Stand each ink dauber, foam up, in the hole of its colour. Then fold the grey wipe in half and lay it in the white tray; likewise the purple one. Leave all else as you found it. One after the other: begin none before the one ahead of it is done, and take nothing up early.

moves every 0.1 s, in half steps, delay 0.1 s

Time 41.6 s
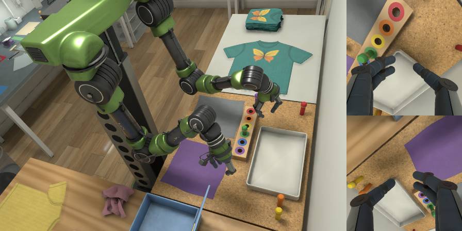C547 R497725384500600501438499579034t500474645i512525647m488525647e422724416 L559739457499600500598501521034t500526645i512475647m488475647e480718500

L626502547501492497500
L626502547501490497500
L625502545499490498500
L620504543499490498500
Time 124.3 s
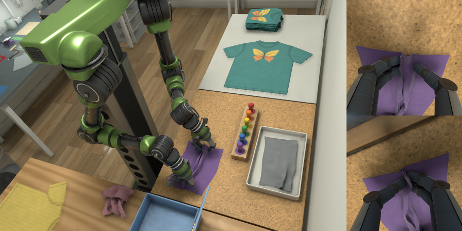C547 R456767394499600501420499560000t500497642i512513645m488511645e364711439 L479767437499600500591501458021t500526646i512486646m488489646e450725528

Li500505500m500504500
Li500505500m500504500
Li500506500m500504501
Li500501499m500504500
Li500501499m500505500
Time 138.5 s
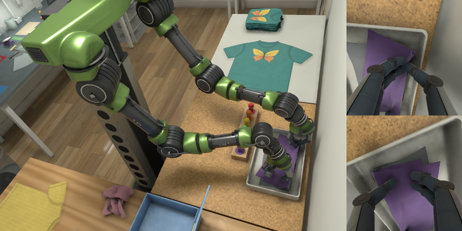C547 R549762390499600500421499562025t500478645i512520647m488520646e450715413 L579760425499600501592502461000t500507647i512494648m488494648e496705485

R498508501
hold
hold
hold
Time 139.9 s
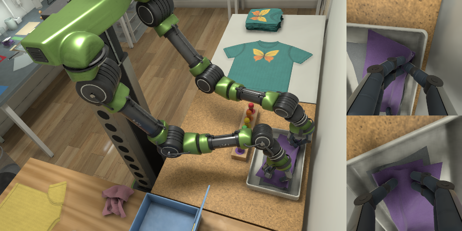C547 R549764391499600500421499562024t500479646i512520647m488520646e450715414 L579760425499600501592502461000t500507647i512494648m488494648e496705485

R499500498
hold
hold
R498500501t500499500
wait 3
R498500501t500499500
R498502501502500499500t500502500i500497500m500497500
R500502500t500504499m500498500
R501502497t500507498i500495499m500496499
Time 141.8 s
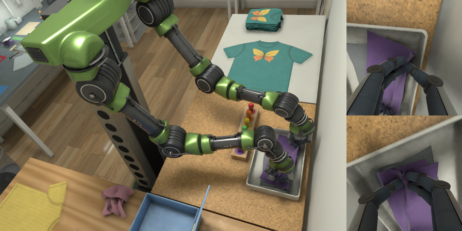C547 R551765389499600501421499562006t500489643i512512645m488513645e452714413 L579760425499600501592502461000t500507647i512494648m488494648e496705485

R502498499i500498500m500498500
Rm500498500
Rt500502500i500498500m500498500
Ri500498500m500498500
Rt500502500m500498500
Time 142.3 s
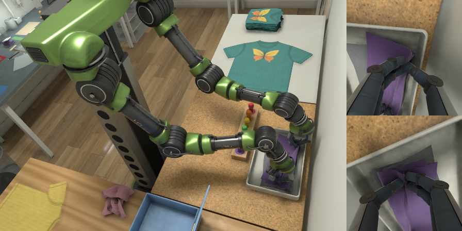C547 R552765388499600501421499562001t500492643i512510645m488510645e453714412 L579760425499600501592502461000t500507647i512494648m488494648e496705485

Rt500502500i500498500m500497500
Rt500502499i500497499
Rt500502499
Rt500502499m500498499
Ri500498500
Rt500503499m500497499
R500494500t500504499i500496499m500497499
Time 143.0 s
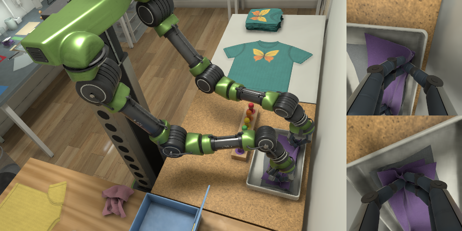C547 R552765388499600501421499562000t500494643i512508645m488508645e453714412 L579760425499600501592502461000t500507647i512494648m488494648e496705485

R501490497t500505498m500496499
R505486496i500495498
R507486492
R511490490t500501499i500498499m500499499 Lt500490494i500508495m500507496
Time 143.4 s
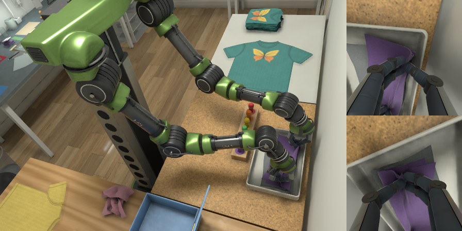C547 R552764388499600501421499562000t500494643i512508645m488507645e453714412 L579760425499600501592502461000t500507647i512494648m488494648e496705485

R513492490t500495502i500504501m500504501 L496498502t500501497i500499497m500498498
R512496492t500489503i500508502m500508502 Lt500509499i500492499m500491499
R508496494t500489503i500508502m500509502 Lt500510500i500490500m500490500
R508496494i500506501m500506501 L496498502t500510500i500490500m500491500
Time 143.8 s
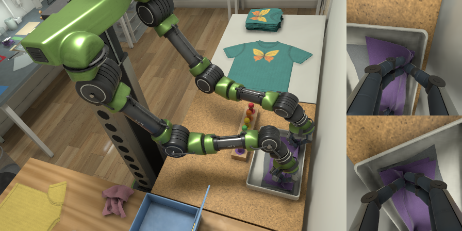C547 R554763386499600501421498562003t500490644i512510646m488510645e456712411 L578760425499600501592502461000t500508645i512493646m488492646e495705485

R506494495 L496496502t500504500i500495500m500496500
R506494495t500499500
R505494496 L498494501
R503494496
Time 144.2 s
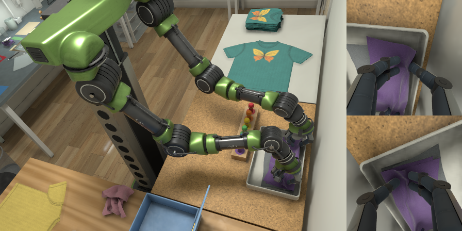C547 R556762385499600501421499562016t500483646i512516647m488516646e457711411 L578760425499600501592502461015t500517645i512484646m488484646e495705485

hold
hold
hold
hold
R498480501 L498480501
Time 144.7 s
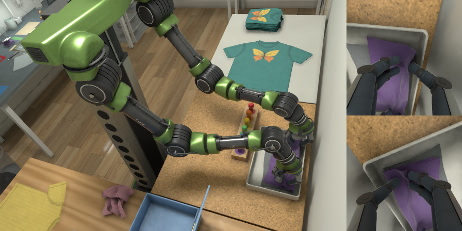C547 R556761385499600501421499562016t500483646i512516647m488516646e458711410 L578760425499600501592502461015t500517645i512484646m488484646e495705485

R498460501 L498462501
R498434501 L496438502
R495418503t500496500i500504500m500504500 L494426505t500505500i500496500m500495500
R482412504498498501500t500487500i500512500m500513500 L484420512t500513500i500487500m500487500
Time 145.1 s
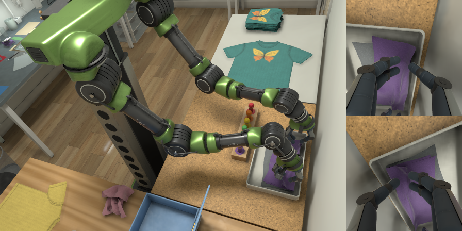C547 R556752384499600501421499562017t500482646i512517647m488516646e458710410 L578751425499600501592501461017t500518645i512484646m488484646e495705485

R468414508498496501500t500484500i500516500m500517500 L470420521t500517500i500483500m500483500
R447422514500488500500t500487500 L448426535t500513500
R429428518500482500500 L429432547498498501500
R412438519500478500500m500503500 L412440557i500497500
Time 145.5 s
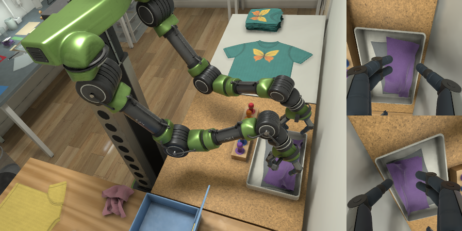C547 R549738386500600501418499557048t500467646i512532647m488532646e454713411 L571738430499600501592501461048t500533646i512468647m488468646e491709488

R406442522500478500500 L405444560
R406448522501480502500 L407448561
R415454520501482502500 L414454556
R430464515499486503500 L431464546
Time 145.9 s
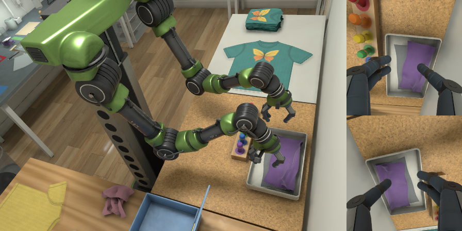C547 R533729390500600500411500547049t500466646i512533647m488533646e445718412 L555729440499600500592500462050t500534645i512467647m488467646e482716495

R450474510501488502500 L449474533
R470486507 L474486519
L489494510
R496498502 L497498504
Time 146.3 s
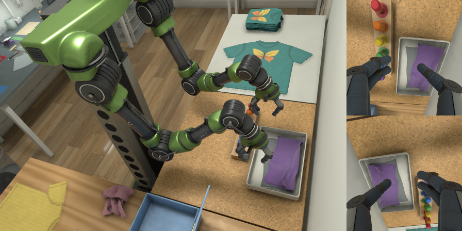C547 R526725391499600501409499542049t500466646i512533647m488533646e441719413 L549725444499600500592501462050t500534645i512467647m488467646e478717498

hold
hold
hold
hold
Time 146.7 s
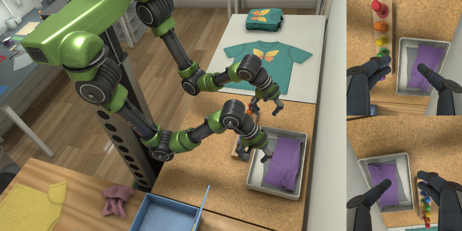C547 R526725391499600501409499542049t500466646i512533647m488533646e441719413 L549725445498600500592501462050t500534645i512467647m488467646e478717498

hold
hold
hold
hold
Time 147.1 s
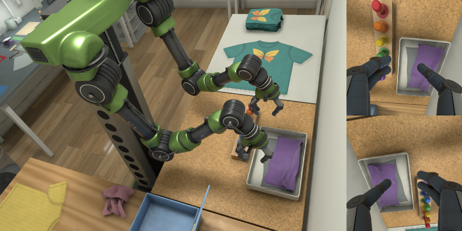C547 R526725391499600501409499542049t500466646i512533647m488533646e441719413 L549725445498600500592502462050t500534645i512467647m488467646e478717498

hold
hold
hold
hold
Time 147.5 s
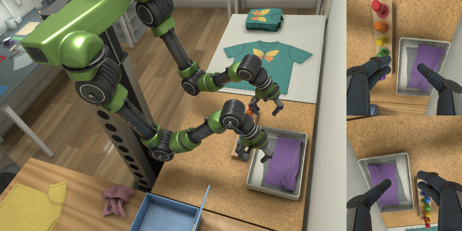C547 R526725391499600501409499542049t500466646i512533647m488533646e441719413 L549725445498600500592502462050t500534645i512467647m488467646e478717498

done
